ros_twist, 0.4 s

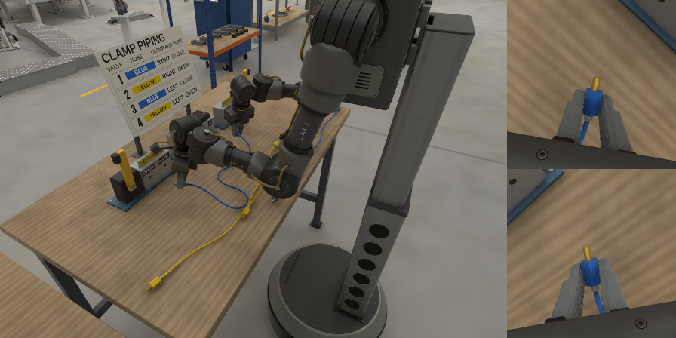R 493 -55 918, 20 -10 -97, -45 -89 -1, 18. L 501 305 918, 19 9 -98, 41 -91 0, 18. Base. Camera -57 881 1572, 36 -70 -61, -89 -45 0

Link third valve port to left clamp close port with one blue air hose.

right_twist: {linear: {x: 0.058, y: 0.130, z: -0.003}, angular: {x: 0.01, y: -0.01, z: 0.64}}
right_gripper: {position: 0.000}
left_twist: {linear: {x: 0.052, y: -0.145, z: 0.000}, angular: {x: 0.00, y: -0.01, z: -0.64}}
left_gripper: {position: 0.000}
cmd_vel: {linear: {x: 0.000, y: 0.000}, angular: {z: 0.000}}
